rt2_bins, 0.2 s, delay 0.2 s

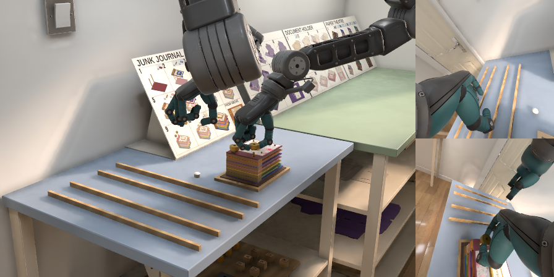R 110 -16 87, -1 0 -100, 25 97 0, 10, tips 18 28 106, 18 63 108, 7 44 67, -10 41 60. L 159 128 160, 1 0 -100, -50 -87 0, 21, tips 17 -21 106, 17 -72 108, 6 -44 74, -10 -40 66. Base. Camera -704 787 496, 74 -60 -32, -63 -78 0

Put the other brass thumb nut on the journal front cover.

0 128 128 126 128 128 128 233 128 128 128 128 128 128 128 128 128 128 128 128 128 128 128 128 128 128 198 128 128 128 128 128 128 128 128 128 128 128 128 128 128 128
